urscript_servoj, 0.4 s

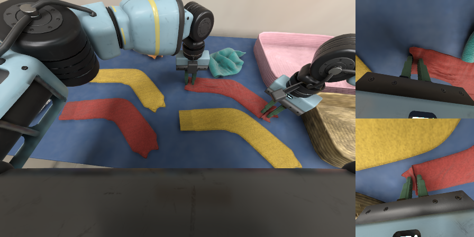R joints 139 68 -108 122 -88 83 -73, 439 -323 14, 1 1 -100, 81 59 1, 14. L joints 131 -4 -104 57 104 -81 58, 592 -50 14, 0 0 -100, -2 -100 0, 16. Torso joints 293. Base. Head 0 61. Camera 213 0 375, 48 0 -87, 0 -100 0
servoj([2.4278, 1.1909, -1.8900, 2.1349, -1.5373, 1.4430, -1.2756]) # right
rq_move(223) # right
servoj([2.2885, -0.0745, -1.8182, 0.9910, 1.8166, -1.4218, 1.0160]) # left
rq_move(219) # left
set_torso([0.293])
set_base([0.000, 0.000, 0.0000])
set_head([0.0010, 1.0655])

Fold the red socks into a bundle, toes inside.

servoj([2.4208, 1.1766, -1.8896, 2.1203, -1.5360, 1.4383, -1.2764]) # right
rq_move(238) # right
servoj([2.2817, -0.0898, -1.8164, 0.9694, 1.8143, -1.4212, 1.0111]) # left
rq_move(237) # left
